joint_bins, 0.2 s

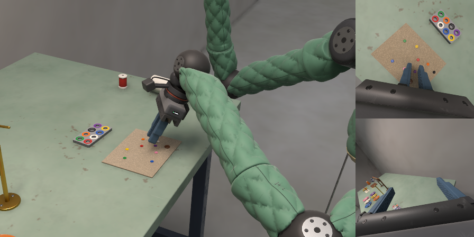R joints 20 50 48 128 -121 88 16, 540 -686 367, 98 -9 -18, -12 -98 -16, 110. L joints 75 3 -74 101 -128 100 72, 695 -274 39, 42 -12 -90, -28 -96 0, 18. Torso joints 473. Camera 1101 670 683, -39 -77 -50, -90 42 5

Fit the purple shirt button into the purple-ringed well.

128 128 128 128 128 128 128 255 132 128 122 128 130 126 139 42 128
